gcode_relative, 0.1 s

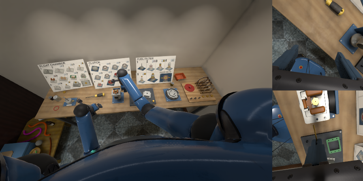R 559 -10 161, 0 0 -100, 99 -13 0, 2. L 418 250 174, 37 4 -93, 40 -91 13, 94. Base. Camera 98 -14 864, 53 -11 -84, -21 -98 0

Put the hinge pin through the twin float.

T1 G91 G1 X-1.9 Y6.1 Z-5.2 A0.0 B0.0 C0.0 S0.0
